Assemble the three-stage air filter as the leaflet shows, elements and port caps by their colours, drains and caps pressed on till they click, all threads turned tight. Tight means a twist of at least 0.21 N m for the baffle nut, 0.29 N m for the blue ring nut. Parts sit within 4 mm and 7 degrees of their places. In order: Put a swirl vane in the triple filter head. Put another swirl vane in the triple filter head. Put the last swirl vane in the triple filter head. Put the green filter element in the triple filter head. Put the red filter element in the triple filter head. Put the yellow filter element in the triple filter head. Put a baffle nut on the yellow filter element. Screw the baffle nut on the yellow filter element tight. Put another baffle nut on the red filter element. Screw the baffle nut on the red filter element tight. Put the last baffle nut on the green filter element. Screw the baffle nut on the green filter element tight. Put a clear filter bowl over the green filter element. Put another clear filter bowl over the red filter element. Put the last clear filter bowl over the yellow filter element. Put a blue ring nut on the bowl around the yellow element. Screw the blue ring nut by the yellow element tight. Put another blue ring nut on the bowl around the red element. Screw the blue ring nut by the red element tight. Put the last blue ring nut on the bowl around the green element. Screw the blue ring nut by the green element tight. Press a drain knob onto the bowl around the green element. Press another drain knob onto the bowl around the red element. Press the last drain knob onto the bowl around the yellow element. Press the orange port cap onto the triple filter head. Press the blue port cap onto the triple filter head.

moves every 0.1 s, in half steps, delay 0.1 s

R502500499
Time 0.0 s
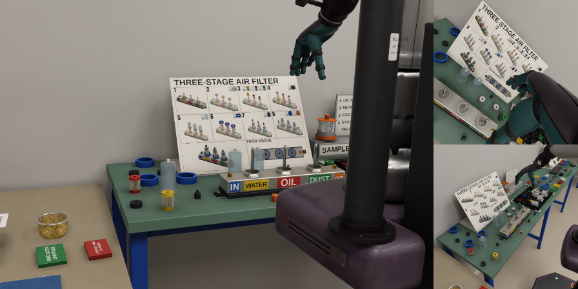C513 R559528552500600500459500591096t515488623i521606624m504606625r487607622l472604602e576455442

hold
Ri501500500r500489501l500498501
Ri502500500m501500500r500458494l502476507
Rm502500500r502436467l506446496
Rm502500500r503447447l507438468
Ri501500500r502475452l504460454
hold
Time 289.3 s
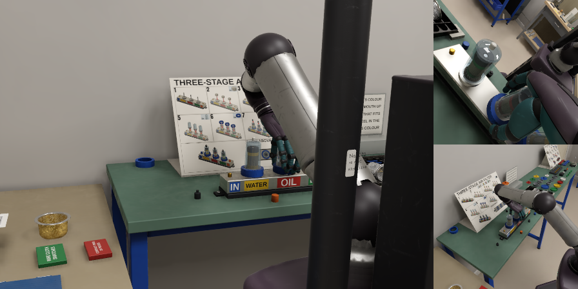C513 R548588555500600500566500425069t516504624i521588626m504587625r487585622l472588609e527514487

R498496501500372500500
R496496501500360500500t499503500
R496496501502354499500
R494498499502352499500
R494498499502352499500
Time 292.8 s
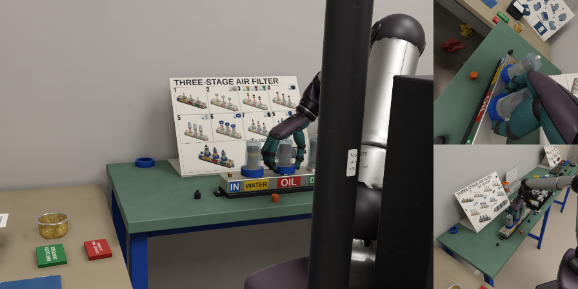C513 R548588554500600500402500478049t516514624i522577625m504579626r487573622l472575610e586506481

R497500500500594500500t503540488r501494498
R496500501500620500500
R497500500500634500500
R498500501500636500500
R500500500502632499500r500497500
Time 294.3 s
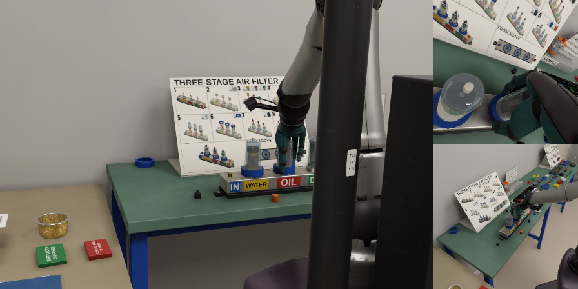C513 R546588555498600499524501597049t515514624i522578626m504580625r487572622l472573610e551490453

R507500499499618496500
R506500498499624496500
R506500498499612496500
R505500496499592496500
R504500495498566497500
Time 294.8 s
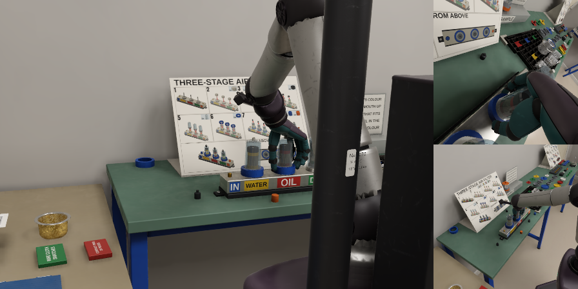C513 R547588556499600501585501553049t516514624i522577626m504579625r488571622l472573610e535496461

R504500495498548497500
R502500496497536500500
R502500496497530500500
R502500496497528500500
R502500496499528498500
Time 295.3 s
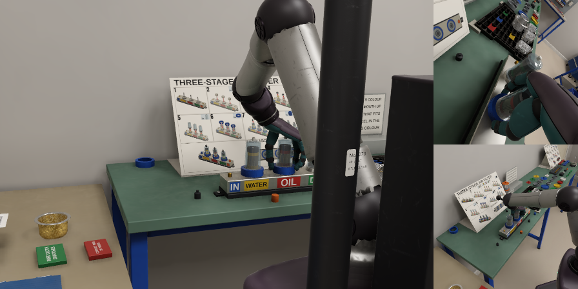C513 R547588556499600501597500524049t516514624i522578626m504579625r488571622l472573610e530500466

R502500496499528498500
R502500496499528498500
R502500496497528500500
R502500496497528500500
R502500496498528501500
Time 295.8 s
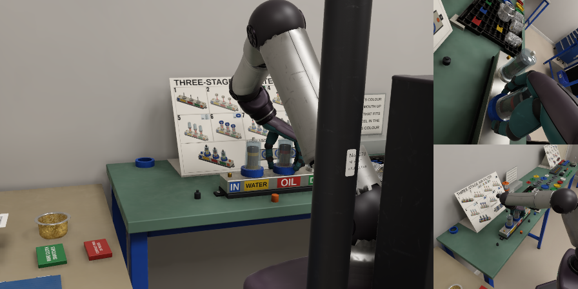C513 R548588556500600501600500505049t516514624i522577626m504579625r488571622l472573610e527503470

R502500493498528501500
R502500493498528501500
R501500494499528498500
R501500494499528498500
R501500494497528500500
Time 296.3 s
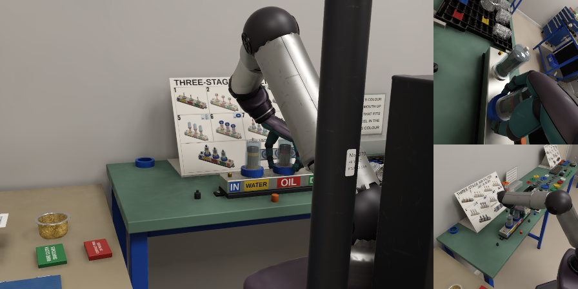C513 R548588556500600501599500485049t516514624i522577626m504579625r488571622l472573610e525506474

R501500494497528500500
R501500494497528500500
R501500494498528501500
R501500494498528501500
R501500494498528501500
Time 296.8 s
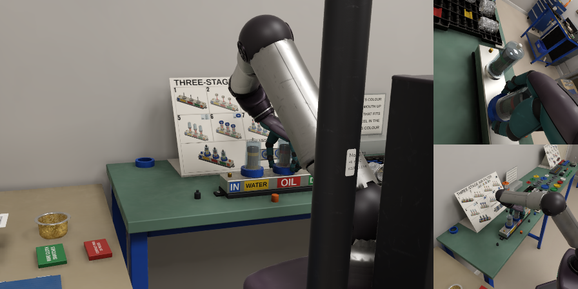C513 R548588556500600501594500467049t515514624i522577626m505579625r488571622l472573610e524509478

R501500494497526500500
R501500494497522500500
R499500493497518500500
R499500493498514501500
R499500493498512501500
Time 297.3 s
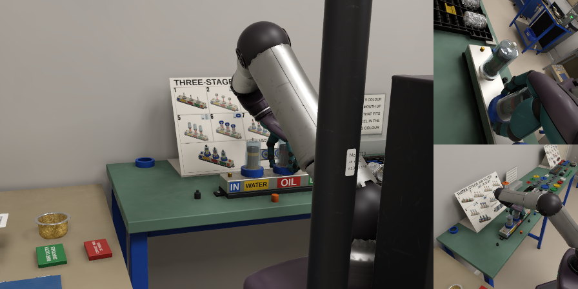C513 R548589556500600501588500453049t512513624i523576626m505579625r488572622l472573610e524511481

R499500493498510501500t506541488m499485497
R499500493498510501500
R498500491498512501500t508541488
R498500491498512501500
R500498497500500500500
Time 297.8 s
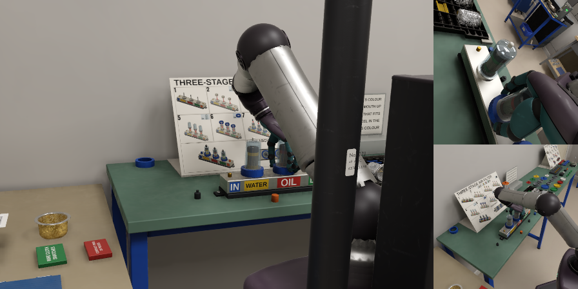C513 R549588556500600501585500448049t512513624i523576626m504579626r488572622l472573610e524512482

hold
Rt509541488
hold
hold
R500498497500498500500t507537491i498480495m500487497r500496499
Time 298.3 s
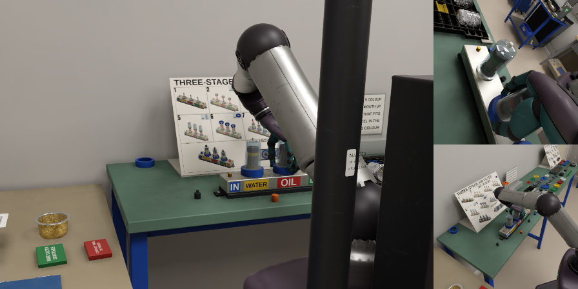C513 R549588556500600501586500449049t514513624i523576626m504579626r488571622l472573610e524512482

R500498497500496500500t503518498i499491499m500494499r500498500
R500498497500496500500t500499500i500501500m500501500r500501500
Rt500498500i500503500m500503500r500503500l500503500
Rt500496500i500505500m500505500r500505500l500505500
Rt501491499i499511499m500511499r500514500l500515500
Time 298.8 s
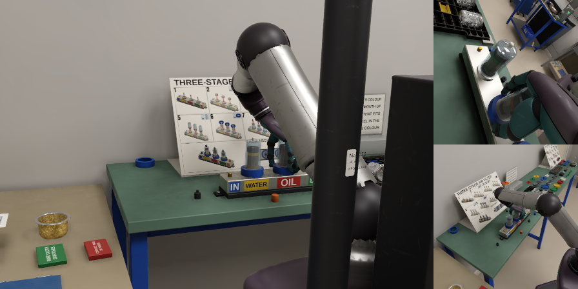C513 R548588556501600501587500451056t513510624i523579626m504582626r487574622l472576610e524512481

Rt501493500m500507500r500514500
Rt501497500i499505500m500503500r500510500
Rt501502500i499500500m500498500l501502499
hold
R503500500t500503500
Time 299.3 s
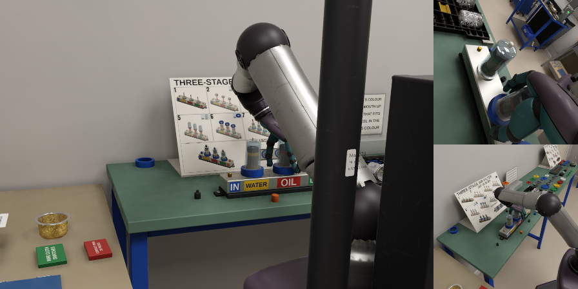C513 R548588556500600501587500451066t515506624i521587625m504587625r487587622l473587610e524512481

R504500502
Rl499503499
R504498499l499503499
hold
hold
R502480499l499503499
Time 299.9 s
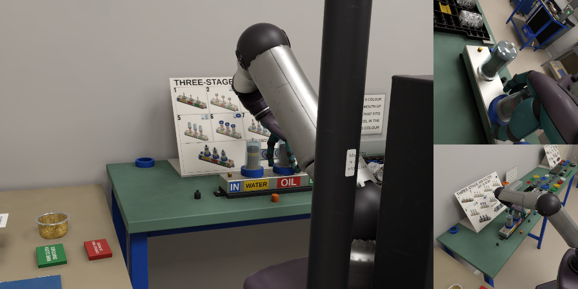C513 R549588556500600501587500451065t515507624i521587625m504587625r487587622l473585610e524512482

R502458499
R502420499
R500390500500498500500l500503499
R492370499500492500500
R474370500498482501500l499504499
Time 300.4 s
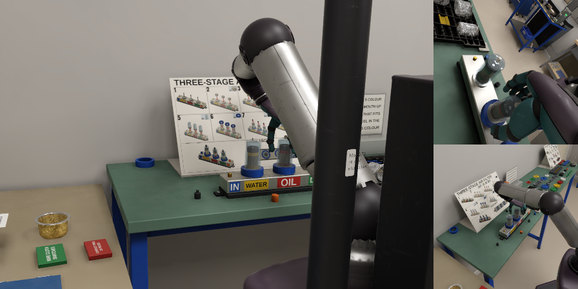C513 R548573556500600501588500452065t515507624i521587625m504587625r487587622l474584610e526509479

R434402500498462501500
R393442502500442500500t500499500i500501500m500501500l499505499
R358482503500428500500
R341504504500422500500r500501500l500503499
R334514504500420500500
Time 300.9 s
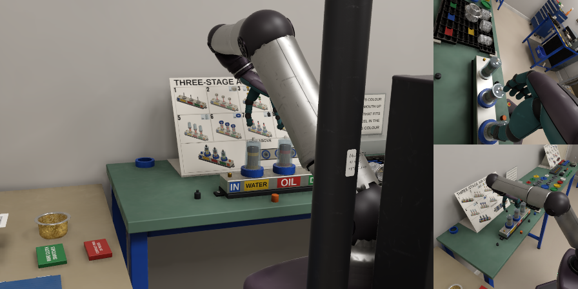C513 R528561557500600501599500487066t515506624i521587625m504587625r487587622l473589609e523506472

R331518504500416500500
R330520505500414500500
R330522505500414500500t500499500i500501500m500501500r500501500l500501500
R330522505500414500500
R333522503500416500500
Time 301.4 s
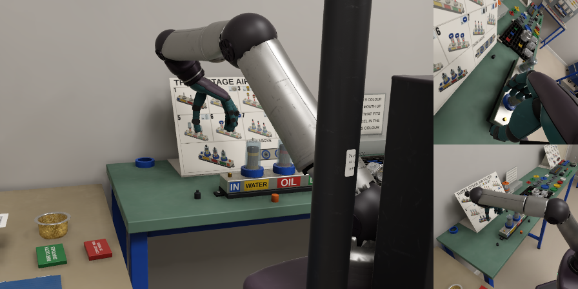C513 R494565559500600500590500544067t515506624i521588625m504588625r487589622l473591609e515509468

R344522504501422502500
R361526504501432502500
R398526503501448502500
R437524501501464502500
R470516500501480502500
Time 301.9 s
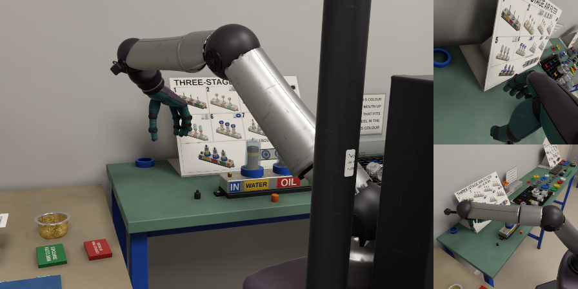C513 R468571560501600500562499578068t515506624i521588625m504588625r487589622l473590609e509513468

hold
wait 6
R504498499
hold
hold
B504500500
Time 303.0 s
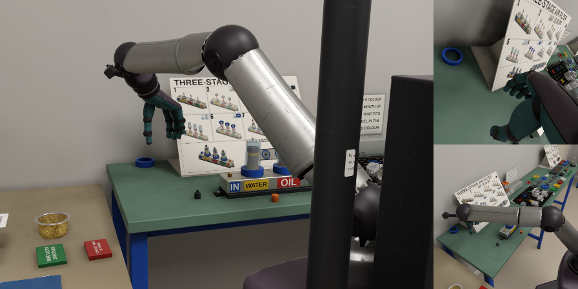C513 R466572560500600500559500581068t515506624i521588625m504588625r487589622l473590609e509513467

B515501500
B530503500
B543505500
B551506500
B552505500
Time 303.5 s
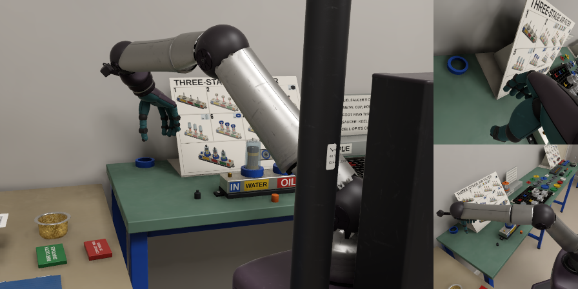C513 R459572572500600500559499581068t515506624i521588625m504588625r487589622l473590609e500513482

B548504500
B538504500
B524503500
B509501500
R506496495
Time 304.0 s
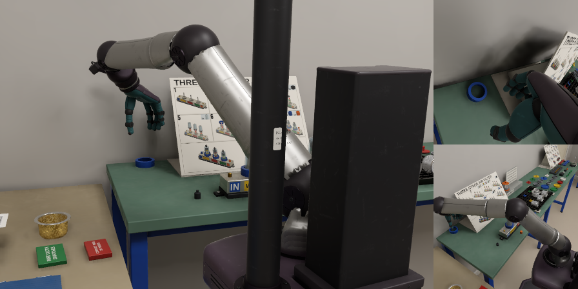C513 R449572590500600500559500581068t515506624i521588625m504588625r487589622l473590609e492512497

hold
hold
hold
hold
hold
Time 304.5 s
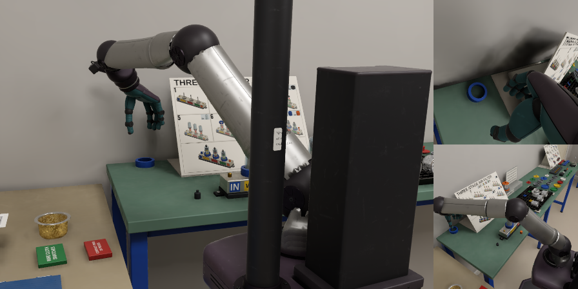C513 R449572590500600500559500581068t515506624i521588625m504588625r487589622l473590609e492513497

R503500500
R502510509
R503522523
R501544544
R501562563
R499578574
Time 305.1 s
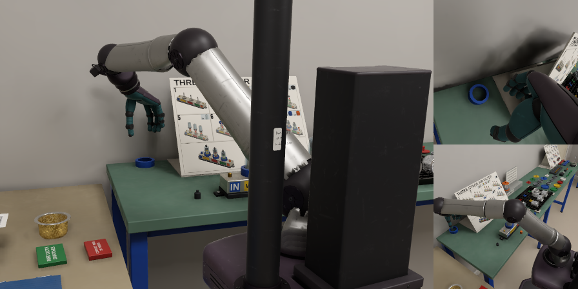C513 R449576594500600500559500581068t515506624i521588625m504588625r487589622l473590609e490518502

R500580576
R501570560
R502554539
R502534519
R502516509501498502500
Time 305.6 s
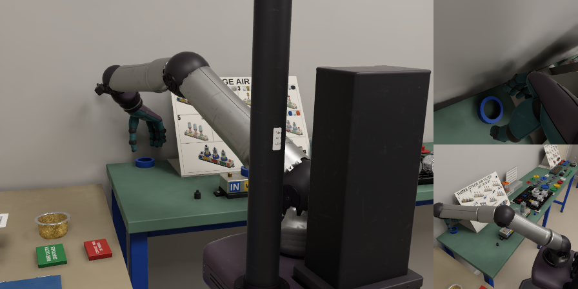C513 R449590607500600500559500581068t515506624i521588625m504588625r487589622l473590609e487528511

hold
hold
hold
hold
R503508498i500499500m500499500l499500500
R503520498t501502500r500498500l500499500
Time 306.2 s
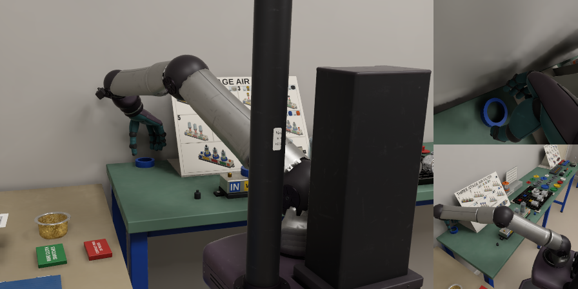C513 R449592607500600500558500581068t515506624i521588625m504588625r487589622l473590609e487528511

R503532498t501507500i500497500m500498500l500499500
R502540499t500501500i500499500m501500500
R502536499t500506500i500496500m500498500l499502499
R502530499t500505500i500495500m500495500r500496500l499500499
R502518499500502500500t500505500i500495500l499501499
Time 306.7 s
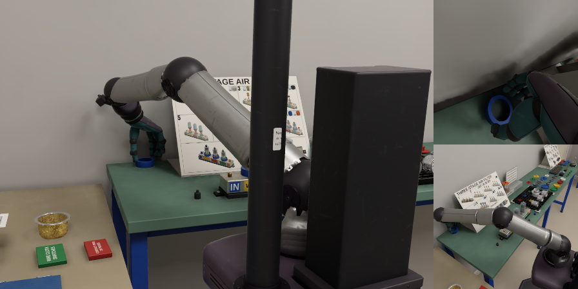C513 R449599607500600500558500581060t515510624i521585625m504587625r487587622l473585610e486530512

R503508498500504500500t500504500i500495500m500495500r500495500l499501499
R503502498500506500500t500499500i500499500m500495500r500495500l499503498
R503500498500508500500t500503500i500498500m500499500r500494500l499496498
Rt501512499i499495500m500498500l499497498
Rt501522497i499490499m500497499
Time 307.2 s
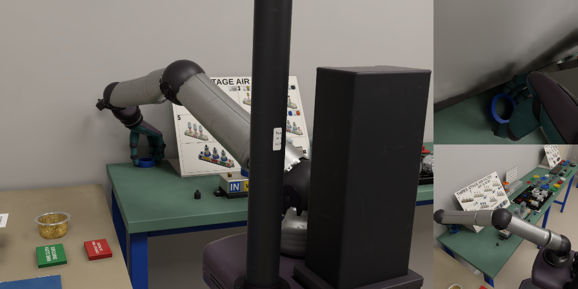C513 R449600607500600500561500579054t515512624i521581625m504582626r487579622l473580611e485532512

Rt501522496i499489499m500495499
R503498500t501521496i500487498m501492498r500498499l500499500
Ri500486498l500498500
hold
R503496498m500492499r500499500
R504482495
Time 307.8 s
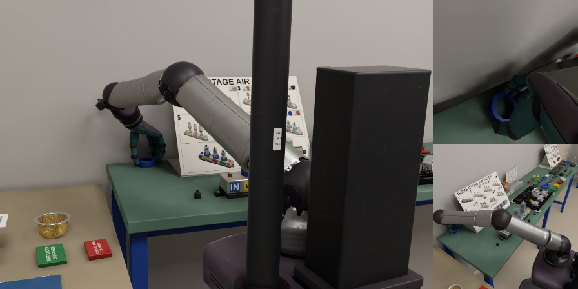C513 R449600607500600500562500579051t515516624i522581625m504582625r487576621l472577609e485532512

R502464486
R504440459
R505424428
R506414394
R506414371
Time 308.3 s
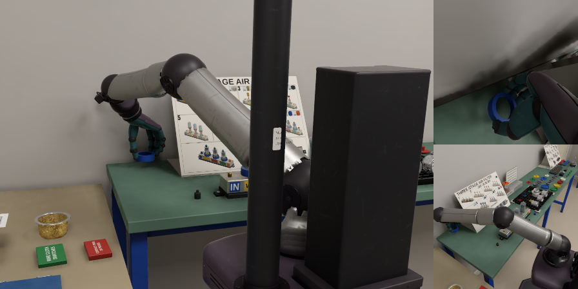C513 R449591600500600501562499579051t515516624i522581625m504582625r487575621l472577609e487522504

R507422365
R506434371
R508456395
R507478424
R506492455
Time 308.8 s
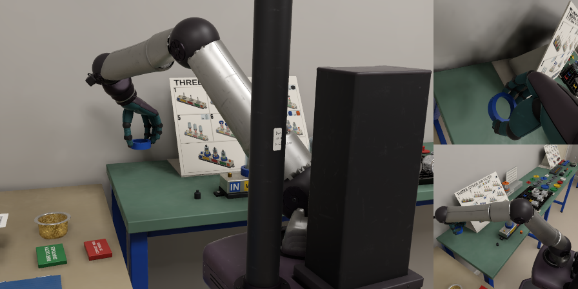C513 R449578576500600501562499579051t515516624i522581625m504582625r487575621l472577609e493507487

hold
hold
hold
hold
hold
hold
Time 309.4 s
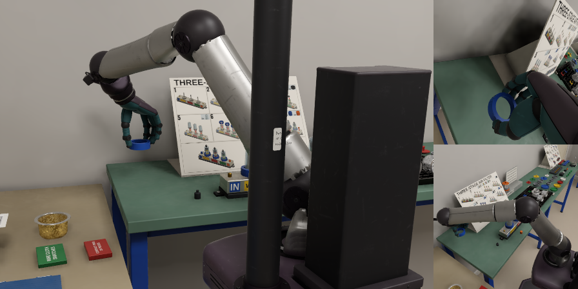C513 R449578572500600500562500579051t515516624i522581625m504582625r487575621l472577609e494506485

R502498499
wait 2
B499498500
B497492500
R503498498 B495484500
B492475500
B490467500
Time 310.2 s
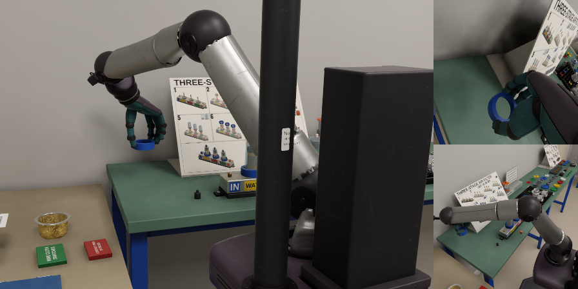C513 R456578573500600500562499579051t515516624i522581625m504582625r487575621l472577609e501506486

B487459500
B485453501
B483447501
B482442501
B481439500
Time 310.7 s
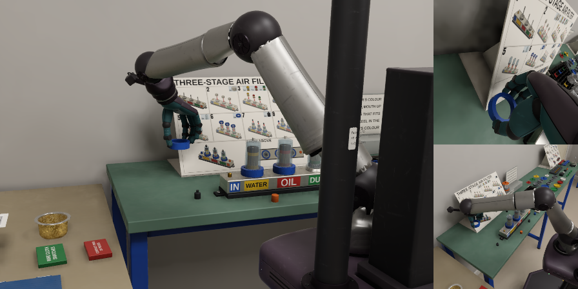C513 R483578576500600500562499579051t515516624i522581625m504582625r487575621l472577609e528506489

B480436500
B479434500
B479434501
B480435501
B480436501
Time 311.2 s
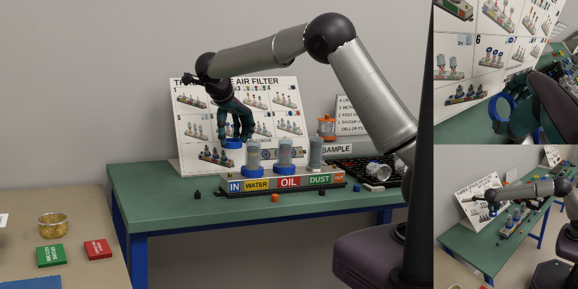C513 R520578580500600500561500579051t515516624i522581625m504582625r487575621l472577609e565506493

B481439500
B482443500
B484448501
B486454501
B488461500
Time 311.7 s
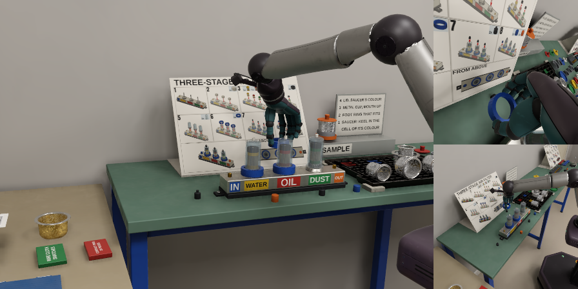C513 R551578584500600500561500579051t515516624i522581625m504582625r487575621l472577609e596506497

B490468500
B492476500
B495484500
hold
hold
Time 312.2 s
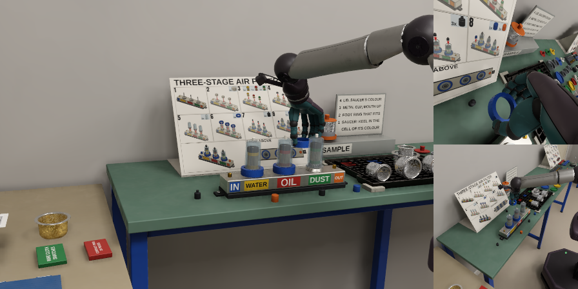C513 R563578585500600500561500579051t515516624i522581625m504582625r487575621l472577609e608506499

hold
hold
hold
hold
hold
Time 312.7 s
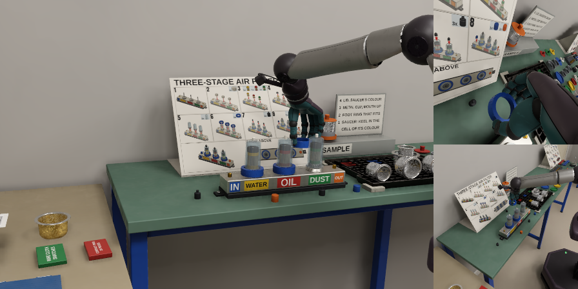C513 R563578585500600500561500579051t515516624i522581625m504582625r487575621l472577609e608506499

hold
R502482499
R503462498
R507430487500498500500
R510410474500492500500
R512416463500472500500
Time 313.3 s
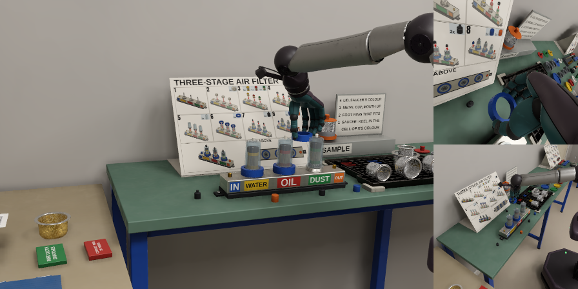C513 R563569584500600500560499580051t515516624i522581625m504582625r487575621l472577609e611504497

R513436455500448500500
R515458448500430500500
R518472438500422500500
R521480426500418500500
R522488417500418500500
